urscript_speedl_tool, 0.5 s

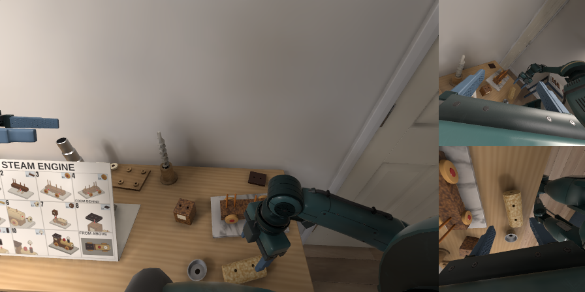R 83 523 207, -19 98 -7, 31 -1 -95, 72. L -326 220 298, 91 27 31, 40 -39 -83, 110. Base. Head -17 41. Camera 1432, 0 66 75, 100 0 0

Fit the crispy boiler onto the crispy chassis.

speedl(in_tool([0.003, 0.019, 0.081, 0.03, 0.00, 0.11]), a=5) # right
rq_move(87) # right
speedl(in_tool([0.000, 0.000, 0.000, 0.00, 0.00, 0.00]), a=5) # left
rq_move(0) # left
set_base([0.000, 0.000, 0.000])
set_head([0.00, 0.00])
